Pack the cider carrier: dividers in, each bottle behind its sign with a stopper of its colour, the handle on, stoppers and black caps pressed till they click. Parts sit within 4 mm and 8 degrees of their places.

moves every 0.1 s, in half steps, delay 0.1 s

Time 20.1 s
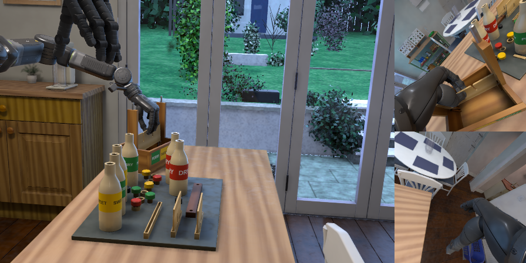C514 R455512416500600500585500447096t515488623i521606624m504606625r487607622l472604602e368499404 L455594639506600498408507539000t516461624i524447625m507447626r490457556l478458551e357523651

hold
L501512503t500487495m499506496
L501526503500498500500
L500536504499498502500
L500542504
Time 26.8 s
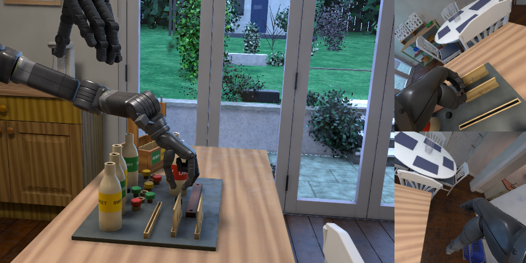C514 R456512416500600500585500447096t515488623i521606624m504606625r487607622l472604602e368499404 L490600512499599489400500508014t515467624i524439625m506439625r490460566l479461559e416555582

L497528498502500501500t500496500i500504500m500504500
L497524501
L498514503t500496500i500504500m500504500
Lt500496500i500504500m500504500
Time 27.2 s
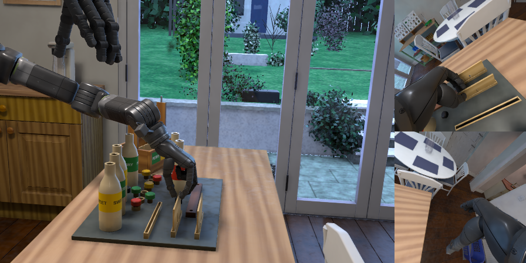C514 R456512416500600500585500447096t515488623i521606624m504606625r487607622l472604602e368499404 L490606511498600490400499508007t515464624i524442625m506442625r490460566l479461559e415558580

L499498502i500504500
Lt500496500i500505500m500504500
Lt499500500i500502500m500499500
Lt500495498i499502499m500501499
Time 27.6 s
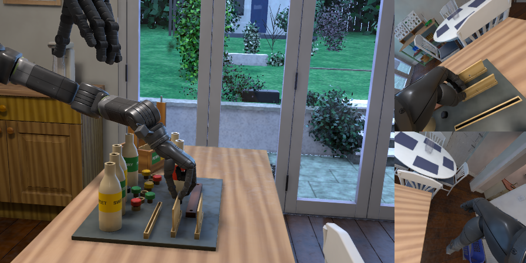C514 R456512416500600500585500447096t515488623i521606624m504606625r487607622l472604602e368499404 L490606511499599490400499508001t515462625i525446626m506446625r490460566l479461559e415558580

Lt501490496i498503498m500503498r500500497l500500498
Lt502486495i498505498m500505498l501500497
Lt501488496r500500497
Li499506498m499505498r500500497l501499497
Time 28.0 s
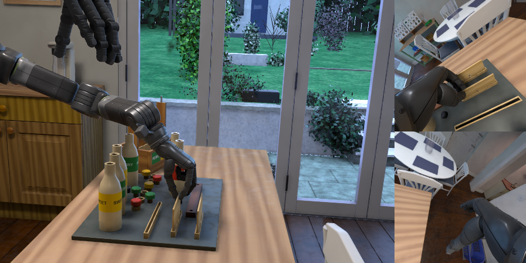C514 R456512416500600500585500447096t515488623i521606624m504606625r487607622l472604602e368499404 L490606511499600490400499508000t515460624i524446625m507445625r490460563l479461557e415558580

L497492501r500500497
L497468501l500500498
L498436503499498497500r500500497l500500498e512470507
L498408508501490498500
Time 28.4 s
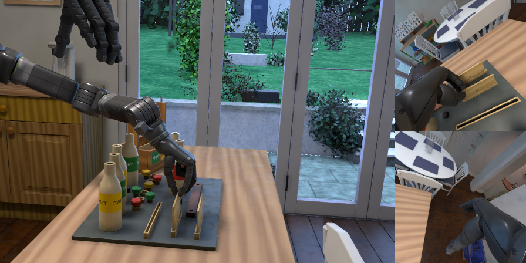C514 R456512416500600500585500447096t515488623i521606624m504606625r487607622l472604602e368499404 L489604511499599490400500508000t515460624i524446625m506445625r490460560l479460555e416557580

L495394511500482500500r500499497l500499498
L493388519500476500500
L492392533500476500500
L491400550501476498500r499499499l500499499e507454523
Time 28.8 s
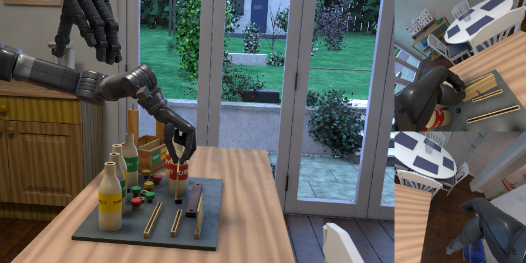C514 R456512416500600500585500447096t515488623i521606624m504606625r487607622l472604602e368499404 L489580514501600490400501494000t515460624i524446625m506445625r490459557l478459552e418548582

L487410567501476498500e504460533
L484426581500476500500e497468547
L482442595500476500500r500499499l500499499
L482460604502476501500
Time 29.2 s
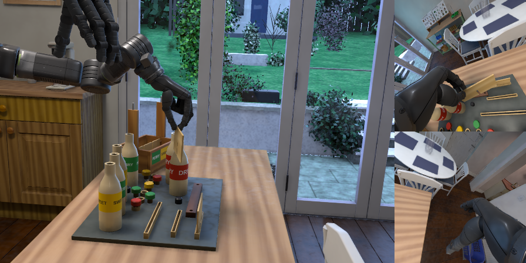C514 R456513416500600500585500447096t515488623i521606624m504606625r487607622l472604602e368499404 L486563529504599491403502476000t515460624i524446625m506445625r490458557l478459552e419540590

L481474608502478501500
L480488610500478500500
L479496609501476498500e466500571
L478500610501476498500e465494570
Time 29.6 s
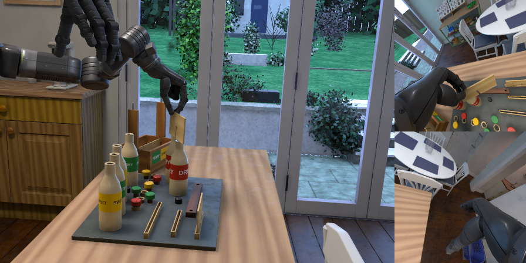C514 R456512416500600500585500447096t515488623i521606624m504606625r487607622l472604602e368499404 L483558552506599492408502460000t515460624i524446625m506445625r490458556l478458551e414539604

L476500609500476500500
L474500608502476501500
L473498606503476499500
L470500608501476498500
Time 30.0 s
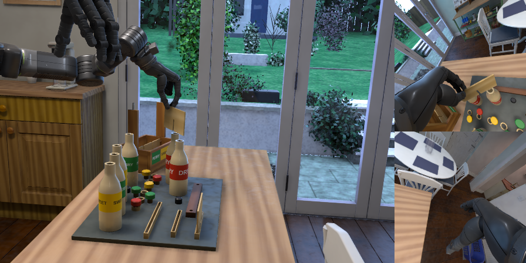C514 R456512417500600500585500447096t515488623i521606624m504606625r487607622l472604602e368499404 L478558576508599494417503444000t515460624i524446625m506445625r490458556l478458551e405538619

L466500606501478498500
L465500605500478500500
L463498604500476500500
L461498603501476498500e440480548
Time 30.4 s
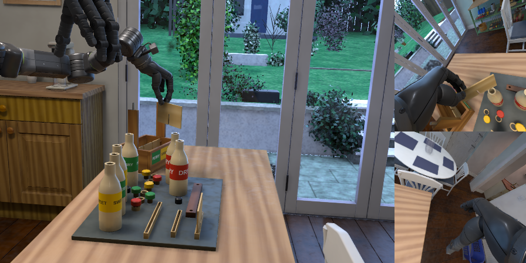C514 R456512417500600500585500447096t515488623i521606624m504606625r487607622l472604602e368499404 L471559599510599496428504431000t515460624i524446625m506445625r490458556l478458551e393538632

L458500601503476499500e437476546
L455500601503476499500
L454502599500476500500
L454508599500476500500
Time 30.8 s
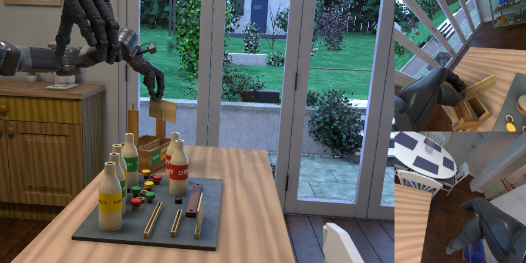C514 R456512417500600500585500447096t515488623i521606624m504606625r487607622l472604602e368499404 L462560621511599499442506419000t515460624i524446625m506445625r490458556l478458551e380533643

L454520596501476498500
L456538588501478498500
L461554579501480498500
L469572563
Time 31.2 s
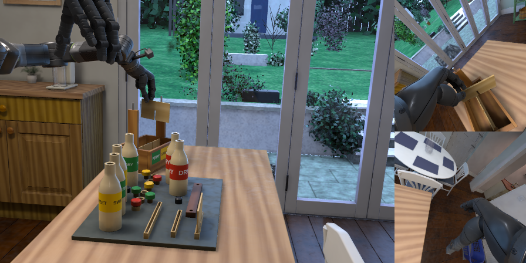C514 R456512417500600500585500447096t515488623i521606624m504606625r487607622l472604602e368499404 L454564639512599500455506411000t515460624i524446625m506445625r490458556l478458551e365527649

L477582542500496500500t501490496i498506497m500506497r500499500
L487572522
L495552509
L497526501
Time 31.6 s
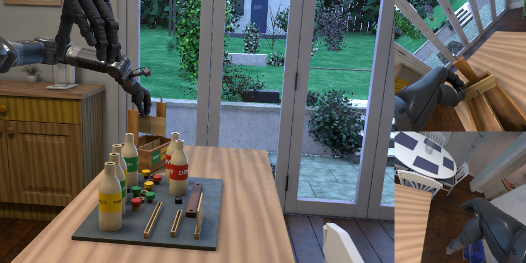C514 R456512417500600500585500447096t515488623i521606624m504606625r487607622l472604602e368499404 L449582650512599501460506409000t515460624i523446625m506446625r490457556l478458551e358524651

hold
hold
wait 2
L499498497
L500496496
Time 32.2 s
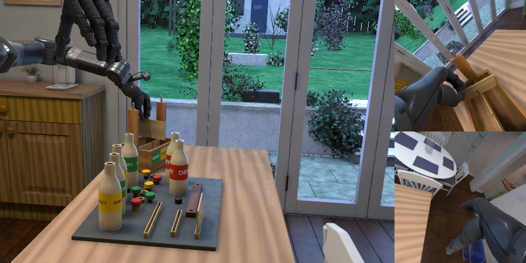C514 R456512417500600500585500447096t515488623i521606624m504606625r487607622l472604602e368499404 L449585650512599501460506409000t515460624i523446625m506446624r490457556l478458551e358524651

L499496495
hold
hold
hold
L502500501
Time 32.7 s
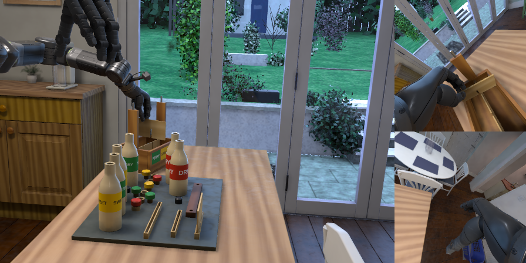C514 R456512417500600500585500447096t515488623i521606624m504606625r487607622l472604602e368499404 L449585650512599501460506409000t515460624i523446625m506446624r490457556l478458551e359524651

L502504504498498499500
L502506504
L502506504497498501500
L502508501
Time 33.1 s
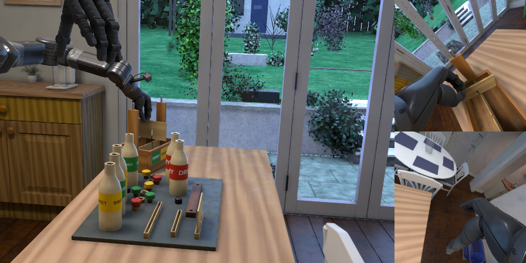C514 R456512417500600500585500447096t515488623i521606624m504606625r487607622l472604602e368499404 L450586651512599500461505408000t515460624i523446625m506446624r490457556l478458551e359525651

L500512500498500499500
L498516499
L498518499
L499526497
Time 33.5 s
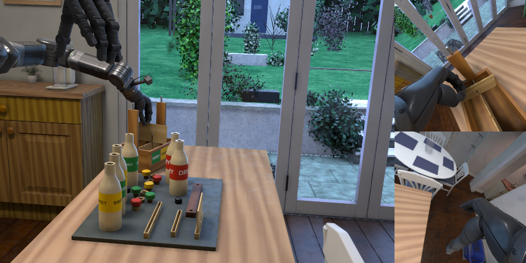C514 R456512417500600500585500447096t515488623i521606624m504606625r487607622l472604602e368499404 L450589651512599499461504408000t515460624i523446625m506446624r490457556l478458551e360526651

L498534499
L498534499
L498528499
L497524498
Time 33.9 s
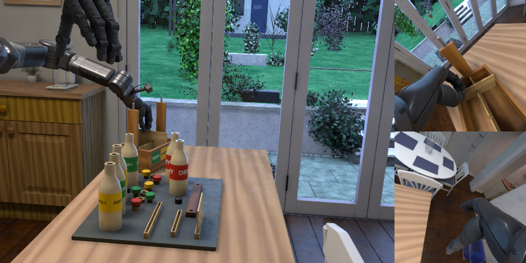C514 R456512417500600500585500447096t515488623i521606624m504606625r487607622l472604602e368499404 L451597651512599499461504408000t515460624i523446625m506446624r490457556l478458551e361527650

L497520498
L498510499
hold
hold
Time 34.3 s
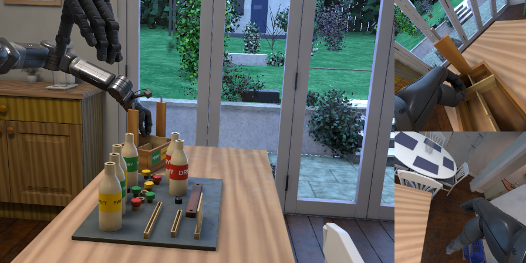C514 R456512417500600500585500447096t515488623i521606624m504606625r487607622l472604602e368499404 L450601651512599499461504408000t515460624i523446625m506446624r490457556l478458551e362529650

Lt501490497i500505498
L498498499
L498510499501500498500
L498524496502500497500
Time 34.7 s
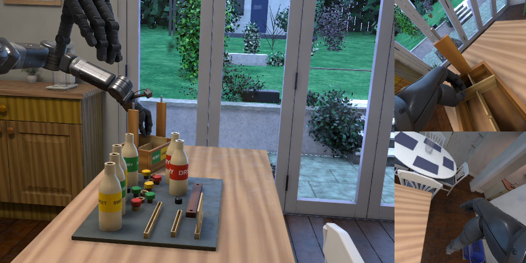C514 R456512417500600500585500447096t515488623i521606624m504606625r487607622l472604602e368499404 L451601651513599499461504408000t515461624i524446625m506446624r490457556l478458551e362529650

L498528496502498497500
L497522498t501492498i499503499m499505498
L499510497t500497499i500501499m500502499
Lt500501500i500499500m500499500
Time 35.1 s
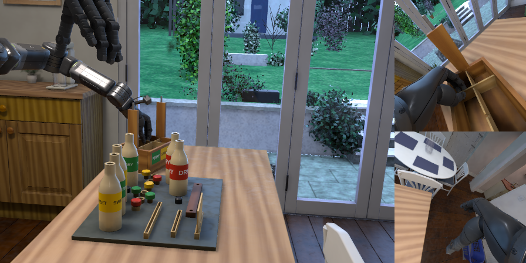C514 R456512417500600500585500447096t515488623i521606624m504606625r487607622l472604602e368499404 L450607651514599500462506408000t515461624i524446625m506446625r490457556l478458551e363530650

L498498499t500501500i500499500m500499500
Lt500502500i500498500m500498500
Lt500502500i500498500m500497500
Lt500503500i500497500
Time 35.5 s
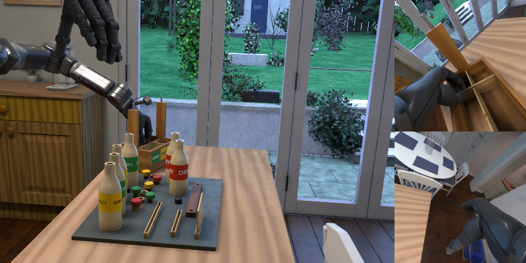C514 R456512417500600500585500447096t515488623i521606624m504606625r487607622l472604602e368499404 L450607651514599500462506408004t515463624i524444625m506444625r490457556l478458551e363531650

Lm500497500r500501502l500501501
Lt500502500i500498500r500500504l501502505
Li500498500r500501504l500501503
Lt500501500r500502506l501502505
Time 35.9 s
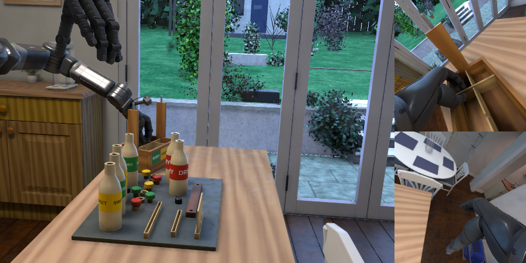C514 R456512417500600500585500447096t515488623i521606624m504606625r487607622l472604602e368499404 L450607651514599500462506408010t515465624i524441625m506441625r490457559l478459554e363531650

Lm500499500r500502505l500500503
Lr500500503
Lr500500502l500500502
Lr500500502
L499492497t500502500i499499500m500499500
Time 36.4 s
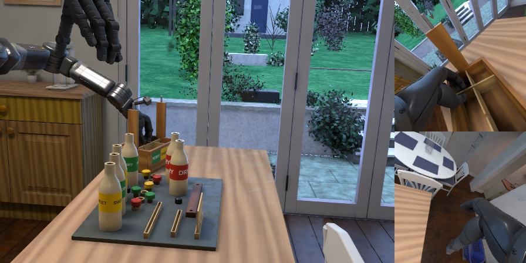C514 R456512417500600500585500447096t515488623i521606624m504606625r487607622l472604602e368499404 L450607651514599500462506408011t515466624i524440625m506440625r490459564l478460557e363531650

L503466495500504500500l501500501
L511440490498508499500
L536432475497514498500l501501501
L564440459495520497500
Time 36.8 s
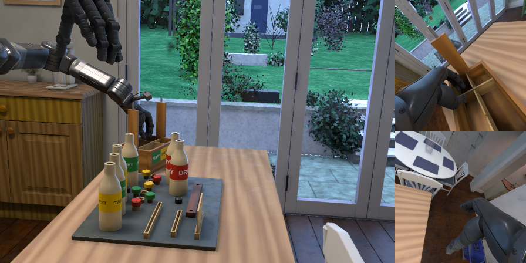C514 R456512417500600500585500447096t515488623i521606624m504606625r487607622l472604602e368499404 L452601650514599499459505409014t514468624i523439625m506439625r490459566l479460559e362529650

L586456447493524496500
L594472442492524498500e559534475
L595482440492524498500e569532467
L595484440493524496500e568534462
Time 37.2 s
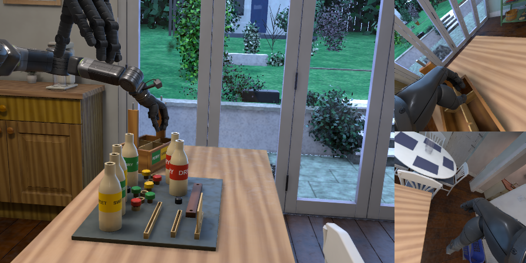C514 R456512417500600500585500447096t515488623i521606624m504606625r487607622l472604602e368499404 L468592640515598492445502417014t514468624i523439625m506439625r490459566l479461560e372535646

L589490435493524496500e569534455
L585490430493524496500e567528452
L575490422494524494500
L566490414494524494500
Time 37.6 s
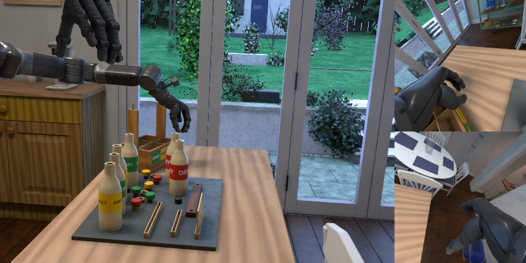C514 R456512417500600500585500447096t515488623i521606624m504606625r487607622l472604602e368499404 L489589626515597483431498428014t514468624i523439625m506439625r490459566l479461560e387541637

L555490405493524496500
L547490400493524496500
L535492395493524496500
L526490392493522496500
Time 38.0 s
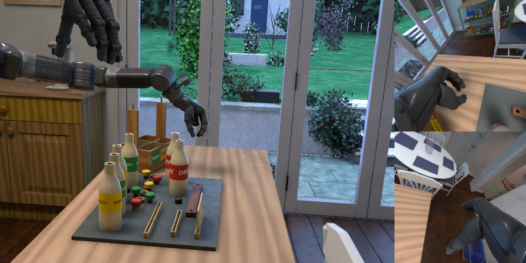C514 R456512417500600500585500447096t515488623i521606624m504606625r487607622l472604602e368499404 L502588606514596476419497442014t514468624i523439625m506439625r490459566l479461560e398545626

L516490388493522496500e531504460
L510490387493524496500e527502463
L503490387493524496500e525506463
L497492389492524498500e520510463
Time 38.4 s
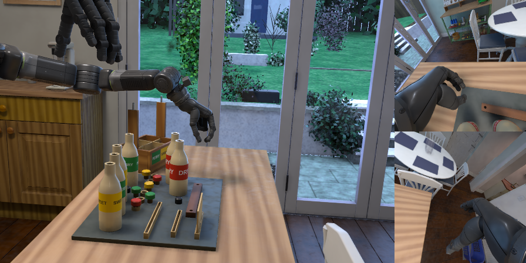C514 R456512417500600500585500447096t515488623i521606624m504606625r487607622l472604602e368499404 L506586582511594469410497457014t514468624i523439625m506439625r490459566l479461560e405546618

L495492389492524498500e521508461
L496492390492524498500e521508457
L496494387493524496500e524506453
L496494390493524496500
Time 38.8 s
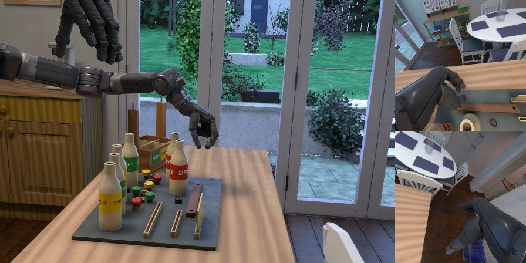C514 R456512417500600500585500447096t515488623i521606624m504606625r487607622l472604602e368499404 L506585558507592462403496474014t514468624i523439625m506439625r490459566l479461560e410548609

L495496389492524498500
L495502389492524498500
L496512390491524495500
L495522392493522496500
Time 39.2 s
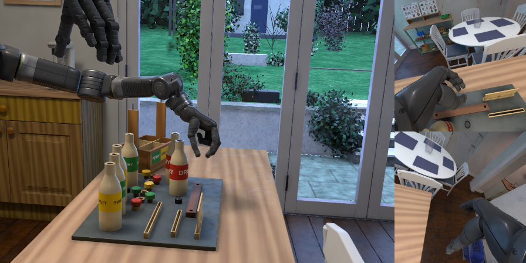C514 R456512416500600500585500447096t515488623i521606624m504606625r487607622l472604602e368499404 L505585534501590457400498492014t514468624i523439625m506439625r490459566l479461560e414549597

L495540404494518499500
L496552418494516499500
L495556450
L496546479499502497500
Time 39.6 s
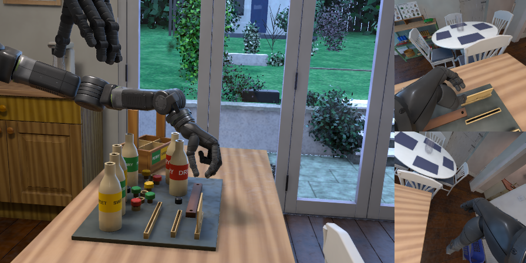C514 R456512416500600500585500447096t515488623i521606624m504606625r487607622l472604602e368499404 L504594512496588453400499507014t514468624i523439625m506439625r490459566l479461560e417554582

L498528496
hold
hold
hold
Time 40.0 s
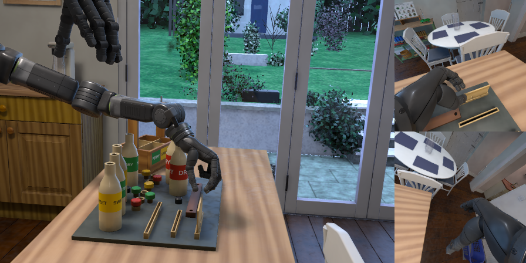C514 R456512416500600500585500447096t515488623i521606624m504606625r487607622l472604602e368499404 L504600509496588452400500508014t514468624i523439625m506439625r490459566l479461560e416557579

hold
hold
L498498503
L497498505
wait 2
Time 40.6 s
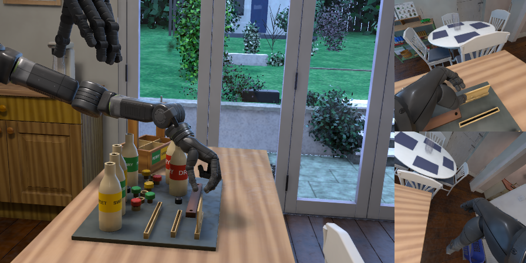C514 R456512416500600500585500447096t515488623i521606624m504606625r487607622l472604602e368499404 L504600509496588452400500508014t514468624i523439625m506439625r490459566l479461560e416557579

hold
L497510501497500501500
L497522501t501498500m500502500
L497526501t501496500i500503500m500504500e498504492
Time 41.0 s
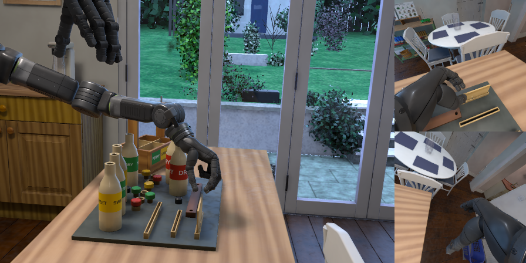C514 R456512416500600500585500447096t515488623i521606624m504606625r487607622l472604602e368499404 L504601510496587452400500508014t514468624i523439625m506439625r490459566l479461560e416557579

L497520501
L496512502t500496500m500504500
L497504501t500496500i500503500m500504500
Lm500504500
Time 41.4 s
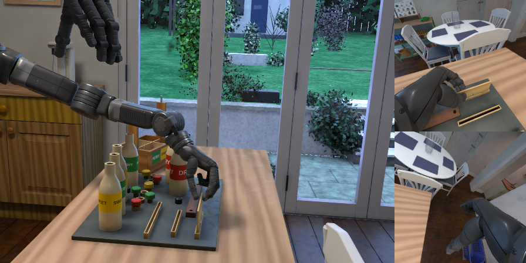C514 R456512416500600500585500447096t515488623i521606624m504606625r487607622l472604602e368499404 L504606510496587451400500508007t515464624i523442625m506443625r490459566l479461560e415558578

Lt500496500i500503500m500504500
Lt500501500i500503500m500499500
Li500503501m500499500
Li500504501
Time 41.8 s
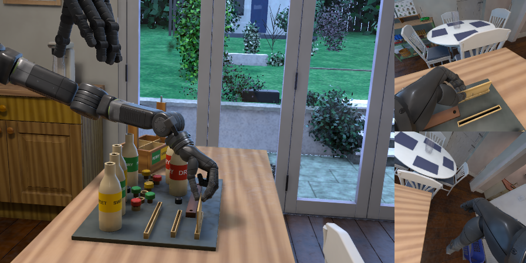C514 R456512416500600500585500447096t515488623i521606624m504606625r487607622l472604602e368499404 L504606509496587451400500508002t515462625i523444625m506445626r490459566l479461560e415558578

Lt500497500i500500499m500501500
Lt500492498i499502498m500504499r500500499l500500499
Lt501487496i499503497m499506497r500500497l500500497
L496492502t501487495i499505498m499506497l501500497
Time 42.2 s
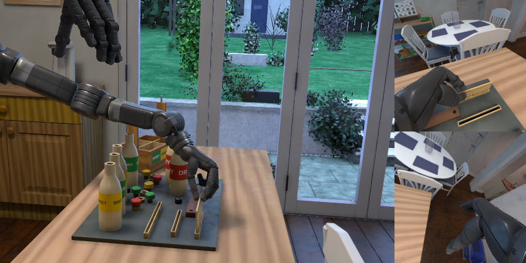C514 R456512416500600500585500447096t515488623i521606624m504606625r487607622l472604602e368499404 L504606509496587451400500508002t515462625i524446625m506445625r490459566l479461559e415558578

L497468501i499506498m499506497r500500497
L499440506r500500497l501499497
L499424532500490500500
L498424562500482500500r500500497
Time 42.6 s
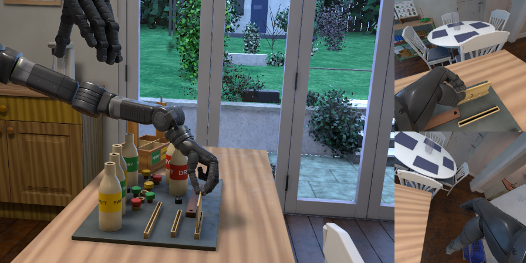C514 R456512416500600500585500447096t515488623i521606624m504606625r487607622l472604602e368499404 L504600510496587451400500508000t515460624i524446625m506446625r490459562l479461556e416556580

L499440591500476500500m500506497r500500497l500500498
L499458602500476500500e484486577
L499472609500476500500r500499497l500500498e480488575
L501478610501476498500e476490570
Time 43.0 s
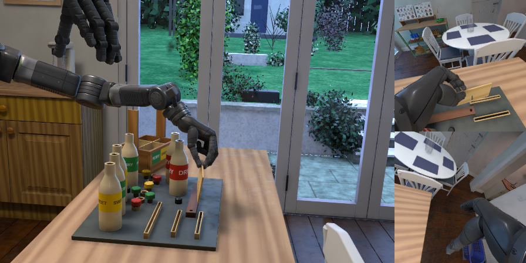C514 R456512416500600500585500447096t515488623i521606624m504606625r487607622l472604602e368499404 L504588527504587452400500492000t515460624i524446625m506446625r490460559l479460553e414553595

L499484609501476498500e474492562
L500488608500476500500r499499499l500499499e473494556
L499490609500476500500e472492553
L499490609501476498500
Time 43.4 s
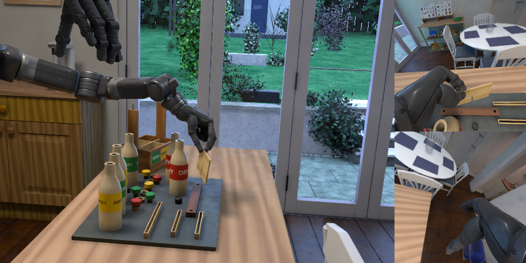C514 R456512416500600500585500447096t515488623i521606624m504606625r487607622l472604602e368499404 L505584550514588454403501474000t515460624i524446625m506446625r490459557l479460552e408551610

L500488608501478498500
L499490609500476500500r500499499l500499500
L497490608500476500500
L494488606501476498500
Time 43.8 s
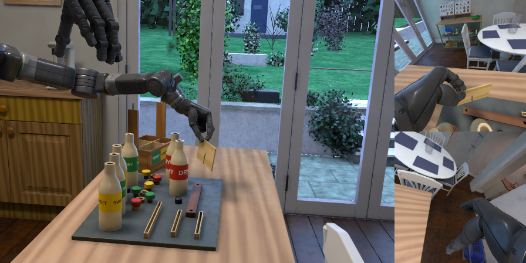C514 R456512417500600500585500447096t515488623i521606624m504606625r487607622l472604602e368499404 L506583574522588457410502457000t515460624i524446625m506446625r490458556l478459551e402549620

L485490606503476499500
L474488604501476498500e463480545
L464488602501476498500
L453486598500476500500
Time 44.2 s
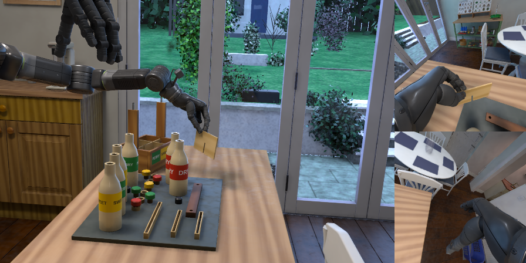C514 R456512417500600500585500447096t515488623i521606624m504606625r487607622l472604602e368499404 L504581598530588462419503442000t515460624i524446625m506446625r490457556l478458551e394546629

L437488588500476500500
L426488579503476499500
L414488565503476499500
L404488554500476500500
